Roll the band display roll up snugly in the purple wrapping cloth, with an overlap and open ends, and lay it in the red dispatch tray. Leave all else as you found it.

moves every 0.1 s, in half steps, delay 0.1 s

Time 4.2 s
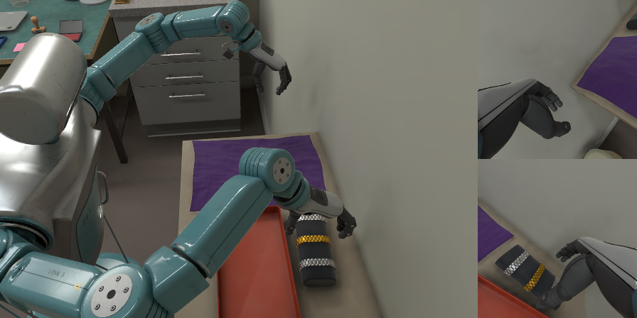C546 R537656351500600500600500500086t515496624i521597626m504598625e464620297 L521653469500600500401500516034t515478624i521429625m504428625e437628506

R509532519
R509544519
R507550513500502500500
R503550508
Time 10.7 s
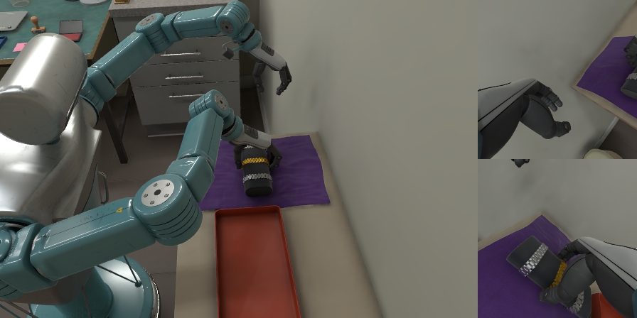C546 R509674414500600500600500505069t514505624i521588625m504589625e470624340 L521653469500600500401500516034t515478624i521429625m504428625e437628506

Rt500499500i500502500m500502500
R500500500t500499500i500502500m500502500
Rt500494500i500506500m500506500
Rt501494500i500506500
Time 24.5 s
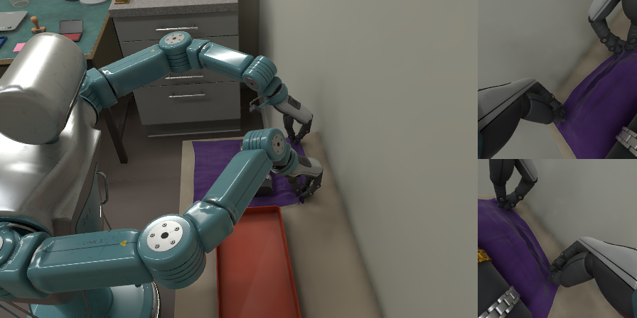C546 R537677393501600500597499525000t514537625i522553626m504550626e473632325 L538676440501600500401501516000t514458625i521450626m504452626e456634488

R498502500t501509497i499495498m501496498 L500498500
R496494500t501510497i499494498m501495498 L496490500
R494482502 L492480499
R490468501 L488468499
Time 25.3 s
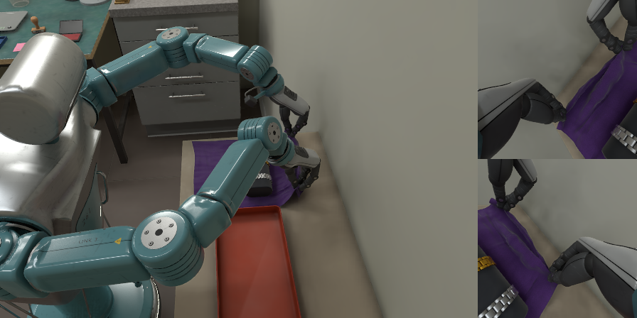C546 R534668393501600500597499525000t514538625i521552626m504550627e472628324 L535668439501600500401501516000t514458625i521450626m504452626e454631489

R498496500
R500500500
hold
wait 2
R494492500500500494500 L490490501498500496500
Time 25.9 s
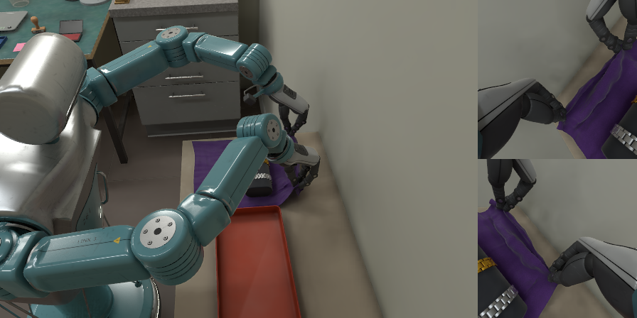C546 R534667393501600500597499525000t514538625i521552626m504550627e472627324 L534667439501600500401501516000t514458625i521450626m504452626e454630490

R484480499503500488500 L476480500499500490500
R466466498505500482500 L456468499497500482500
R448460496508500476500 L438462498496500476500e452490553
R430468495508498471500 L424466497494500472500e442492558
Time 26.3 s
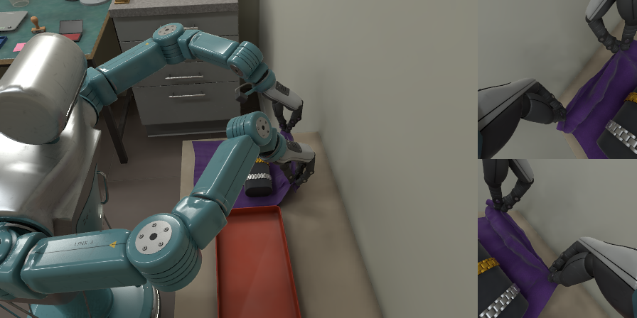C546 R531663393508600502596491525000t514538625i521552626m504550627e471624320 L530664439508600499402508516000t514458625i521450626m504452626e450629495

R420480494508500469500 L418478496494500470500
R420500494508500469500 L420500496494500468500
R426520497508500471500 L426520497496500468500
R440532498506500474500 L438530498496500472500
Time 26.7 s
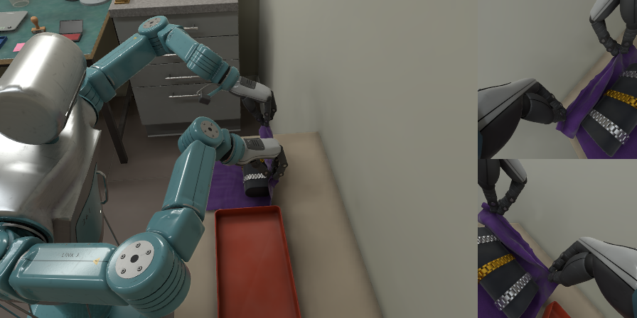C546 R516659392531595508591468524000t514538625i521552626m504550627e468621309 L514659439531595495406531515000t514458625i521450626m504452626e437631507

R450534498505500480500t501509497 L448532496495500480500m501503498
R464526497503500488500t501503499i500501500m500502499 L462526497497502488500t501498499i500499500m500497499
R474518498t501492499i500512500m500513499 L474518498t501511500i501488501m500487499
R482512499t501485499i500521501m500519499 L482512499500500500500t501520500i500482501m500482500
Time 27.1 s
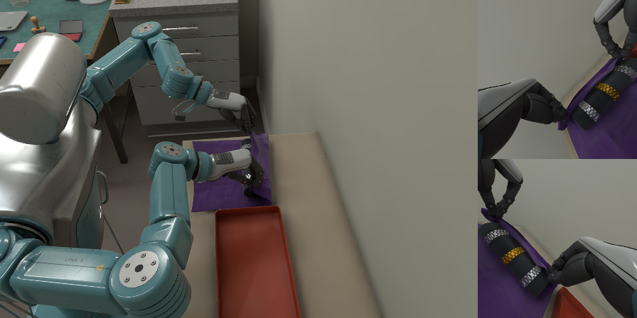C546 R506665392546588512585453523000t515539625i521552626m504550627e469625307 L503664438546588492413547514000t514458625i521449626m504452626e430637513

R486506499t500484499i500517499m500515499 L486508499t501518499i500482500m500481500
R488504499m500511500 L488504499m500487500
R490502501t500495500m500505500 L490502499i499495499
R492502501i500501500 L492502499t500502500
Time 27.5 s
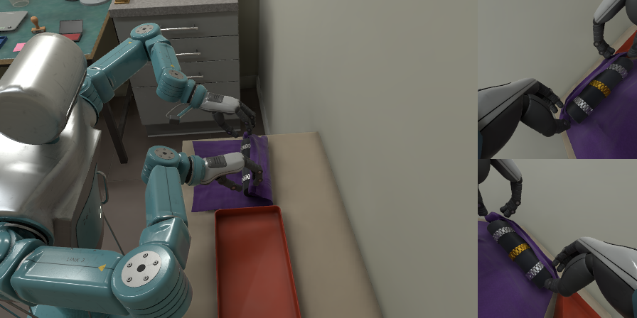C546 R502666391546588512585453523030t515524624i521571625m504568625e469625308 L500666438546588492413547514030t515476624i522431626m504431625e428638514

hold
R498500500 L498500500
hold
hold
hold
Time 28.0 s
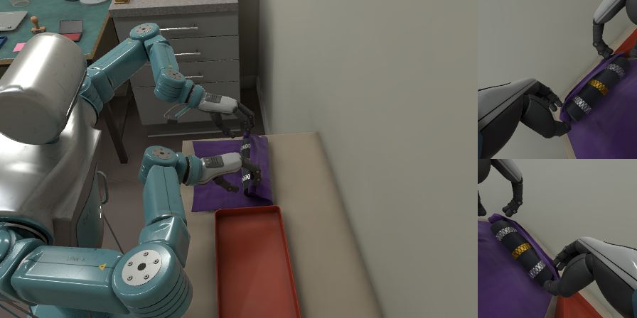C546 R501666391545588512585453523034t515522624i521572625m504571626e469625308 L499666438546588492413547514034t515478624i521429625m504428625e428639514

hold
R498498498498496504500 L498498500502504504500
R496494498497492510500 L496494502503508510500
R494486496495486518500 L494486504505514518500
R490482495490480525500 L490482503508520525500
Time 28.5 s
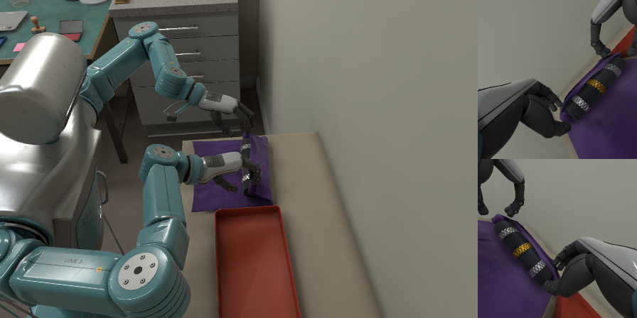C546 R500666391541591512587458527034t515522624i521572625m504571626e469624306 L498666438541591492411542518034t515478624i521429625m504428625e427638514

R484482495488474527500 L484482503510526529500
R478484494488468525500 L478484502508532529500
R470492496488460521500 L468492500508540523500e481484507
R460500497489454515500 L458500497509546515500
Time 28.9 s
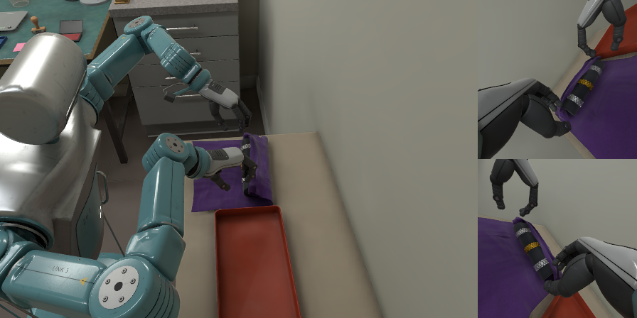C546 R496663390521597510585477548034t515522624i521572625m504571626e465621300 L493662439521597492411522539034t515478624i521429625m504428625e425633515

R452506497491450511500 L450508496509550511500
R448512496491448509500 L448512496507552511500
R448512496491448507500 L446512496507554509500
R448512498491448507500 L446512494507554509500
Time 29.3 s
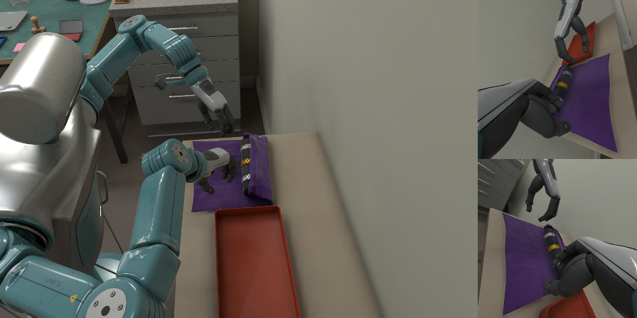C546 R485664389509599509563487577034t515522624i521572625m504571626e463622294 L482664438510599492429513570034t515478624i521429625m504428625e421634517

R450512498491450507500 L448512494507550509500
R456512497492454505500 L452512497507546509500
R466508498494464504500 L464508497506536504500
R478504500496476504500 L478506498504522504500
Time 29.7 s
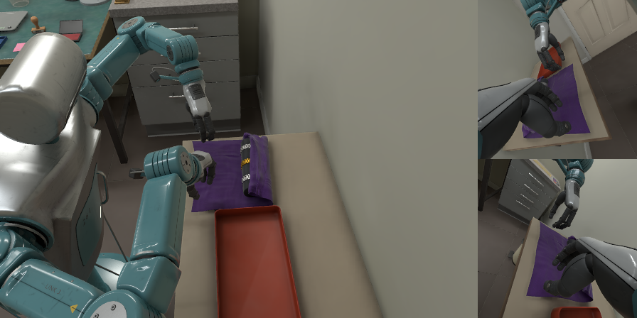C546 R475666389503600505533495594034t515522624i521572625m504571626e462625291 L472666437503600495458506590034t515478624i521429625m504428625e419635517

R490502501 L488502499502510502500
R496502500500496502500
hold
hold
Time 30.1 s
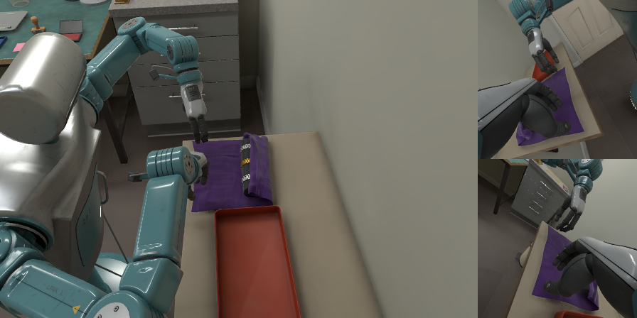C546 R473667389501600504526496597034t515522624i521572625m504571626e463627291 L469667437502600496464504593034t515478624i521429625m504428625e420635517

R500508498 L500510498
R500520498 L500520498
R500532496 L500532496
R500538496 L500538496
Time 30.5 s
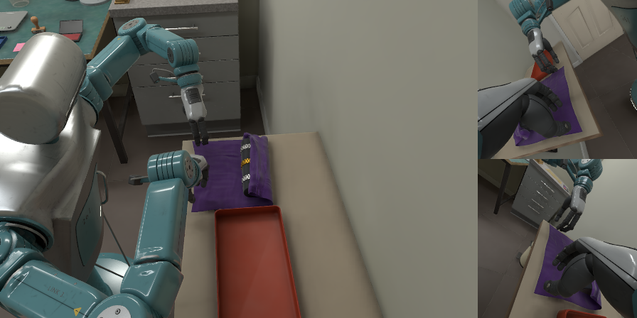C546 R473670388501600504526496597034t515522624i521572625m504571626e463628291 L469670436502600496464504593034t515478624i521429625m504428625e420636517

R500536496 L498536496
R500528498e500506498 L498528498
R500518500 L500518500e498498500
R500510500 L500510500
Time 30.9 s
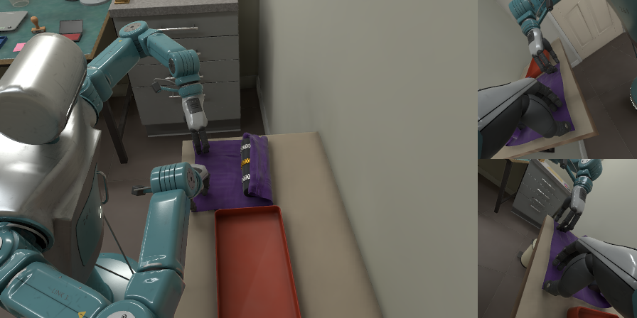C546 R473677388501600504526496597034t515522624i521572625m504571626e463631290 L469676436502600496464504593034t515478624i521429625m504428625e419639518

R500506500t500501500 L500506500
hold
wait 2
Rt500503500i500498500m500497500 L500504500t500497500i500503500m500503500
R502504502t500505500i500496500m500494500 L500504498t500495500i500505500m500505500
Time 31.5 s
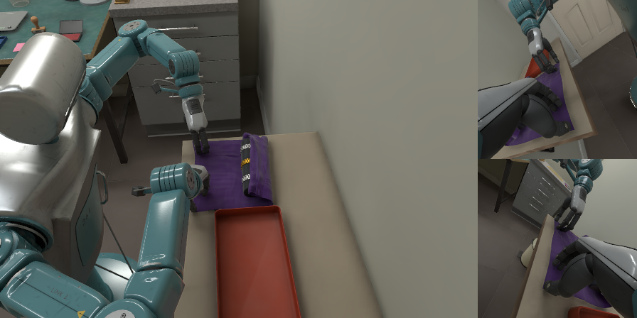C546 R472677388501600504526496597034t515522624i521572625m504571626e463631290 L469677436502600496464504593034t515477624i521429625m504428625e419638518

R502502504i500496500 L502502496i500505500m500505500
R504502506t500505500i500496500m500494500 L502502494t500495500i500506500m500505500
R504502506t500504500i500496500m500494500 L502502494t500496500i500506500m500505500
R502502506t500504500i500496500m500494500 L502502494t500496500i500506500m500505500
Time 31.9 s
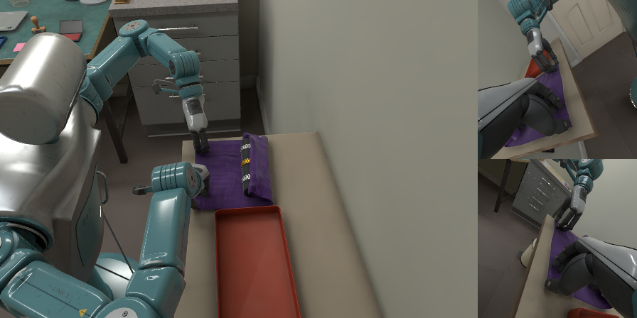C546 R473677388501600504526496597024t515527624i521567625m504564626e464631291 L469677435502600496464504593023t515473624i521436626m504435625e420638517

R502502506t500504500i500496500m500494500 L502502494t500495500i500506500m500505500
R502502506t500504500i500495500m500494500 L502502494t500495500i500506500m500505500
R501502508t500504500i500495500m500494499 L502502494t500495500i500506500m500505500
R501502508t500504500i500495500m500494499 L504502494t500495500i500506500m500505500
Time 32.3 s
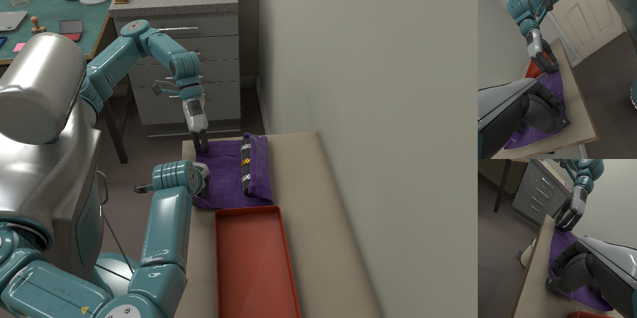C546 R473677390501600504526496597013t515531624i521561625m504556626e464631292 L470677434502600496464504593011t515468624i521443626m504441625e421637517

R502502506t500505500i500495500m500495500 L504502494t500495500i500506500m500506500
R502502506t500505500i500495500m500495500 L502502494t500495500i500507499m500506500
R502502506t500505500i500495500m500495500 L502502494t500495500i500506499m500506500
R502502504t500505500i500495500m500496500 L502502494t500495500m500506500
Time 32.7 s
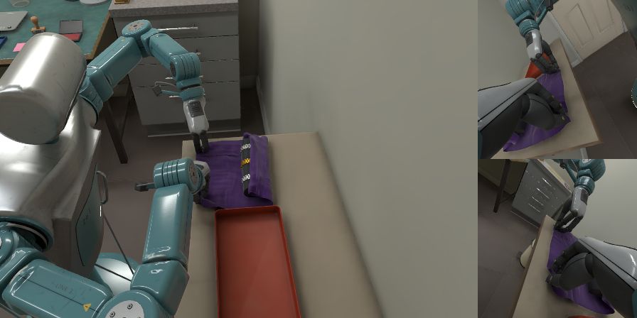C546 R473677391501600504526496597002t515536624i521555626m504550625e465631293 L470677433502600496464504593000t515463625i521450626m504448626e422637516

R502502502t500505500i500494500 Lt500493500i500503499
R502498502t500506500i500494499 L502500498t500492499
R504492502t500508499i500494498 L504494500t501493498m501503499
R506478500t500507498m500497498 L506478500t501490497i499506498m501504498
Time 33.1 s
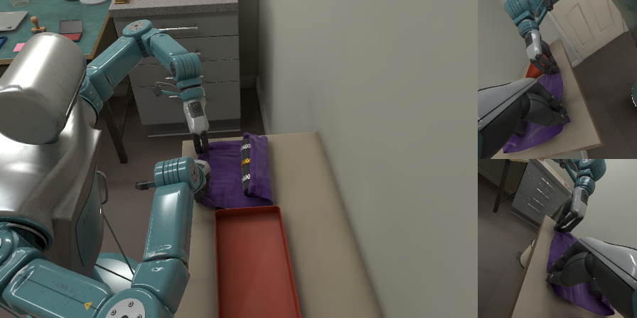C546 R474676392501600504526496597000t515537626i521551626m504549626e465631294 L471676432502600496464504593000t514461626i521449626m504451626e423637516

R508464501t501510497i499494498m500496498 L508462501
R512454501 L512454501
R514450501m501496498 L516452501
R514460499 L514460501
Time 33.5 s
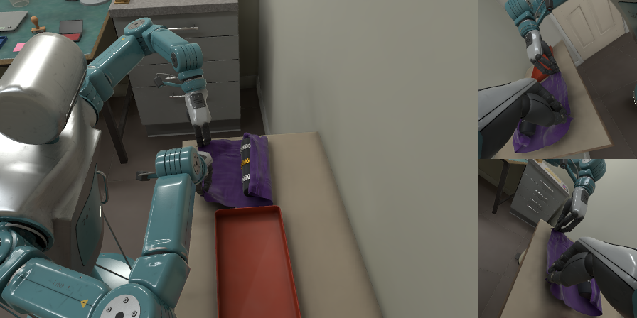C546 R476668392501600504526496597000t515538626i521550625m503548626e465628294 L473668432502600496464504593000t514462626i521450625m504452626e425635515

R510472501 L510470499
R506486500 L506486500
L502496500
hold
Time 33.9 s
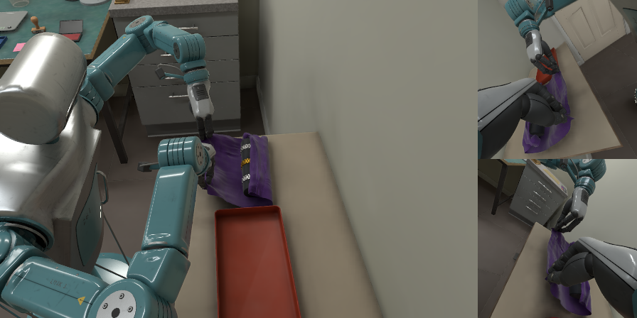C546 R478663392501600504526496597000t515538626i521550625m504548626e465626295 L475663432502600496464504593000t514462626i521450625m504452626e427633514

hold
R508490501500504500500 L510490501
R518476501500510500500 L522478502
R536460503500516500500 L538462503500498500500e521474483
R554452502500522500500 L554452504500496500500e532474476
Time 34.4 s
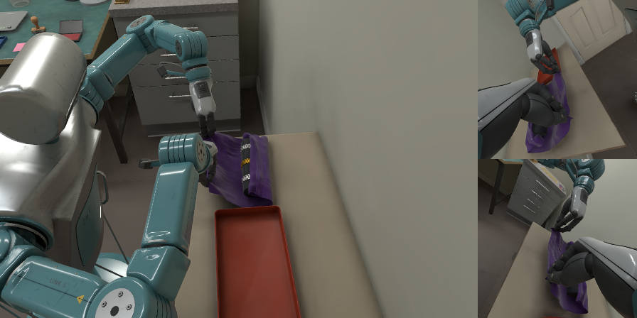C546 R479661392501600504529496596000t515538626i521550625m504548626e465624296 L477661432501600496464504593000t514462626i521450625m504452626e428632513

R568452503500526500500 L568452503500496500500e542478469
R578462504500528498500e502472528 L580462504500496500500e545480465
R586478504500530498500e504478530 L586476504500494500500
R588494504500532498500 L588492504502492498500
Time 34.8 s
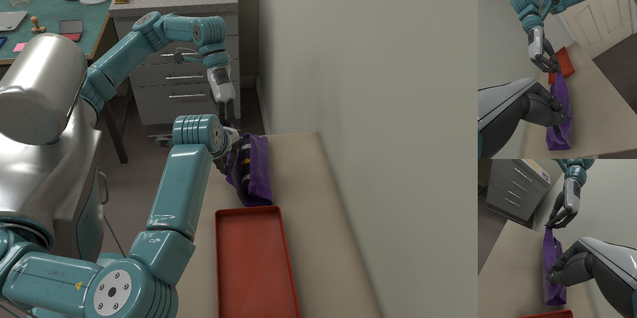C546 R493651393501600504546496589000t515538626i521550625m504548626e465619300 L491651433501600496461504592000t514462626i521450625m504452626e436627507

R586514504500536500500 L586516504502492498500
R578528504500536500500 L582532504500494500500
R564540505500532498500 L568544505500494500500
R550546504500526498500 L552548504500494498500
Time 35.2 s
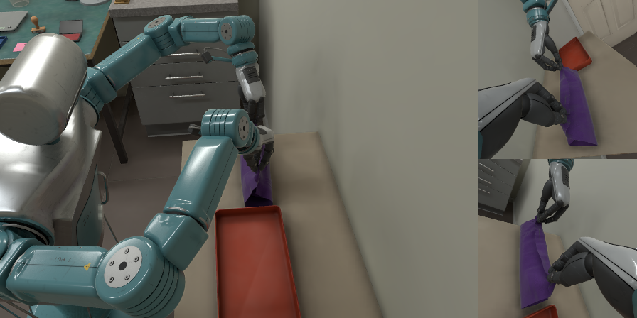C546 R511653393502600503566497575000t515538626i521550625m504548626e467618307 L509653434501600496457504590000t514462626i521450625m504452626e446627499

R536546503500516498500 L538544503
R528540502t501509497 L528538502t501491497e511510491
R522534500500502500500t501504498i500501500m500502499 L520532501t501496498i500500499m500498499
R516526499t500495499i500511501m500513500 L514524503t501506499i500489501m500487500
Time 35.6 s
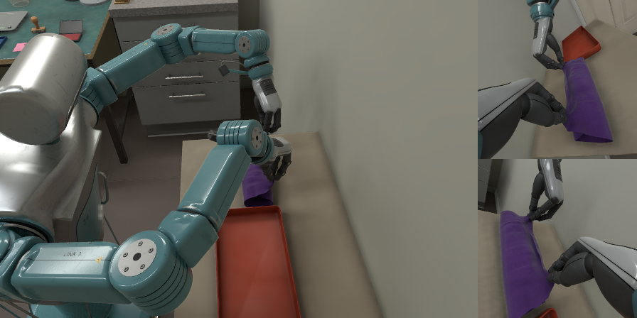C546 R520662394503600502575496566000t515538626i521550625m504548626e469622311 L518663435501600496455504589000t514462626i521450625m504452626e450631496

R510516497t500489499i500518501m500516500 L510516505t501512499i500482501m500484500
R506508494t500487499i500518500m500514499 L508506505t501513499i500481500m500486499
R505504492t500491500i500511499m500510500 L504502506i500489499m500490499
R504502494t500496500i500504499 L504500506t500504500
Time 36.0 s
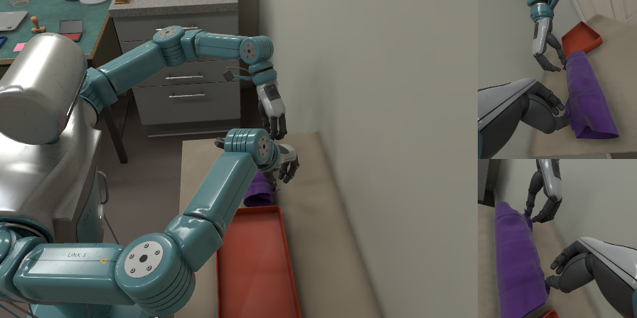C546 R522666393503600503575496566020t515529624i521565626m504563625e470624311 L520666436502600497455504589020t515471624i521435626m504437626e450632495

R504502494m500503500 L503502508m500497500
R504500494 L502502506
L502500504
R500500498 L502500502
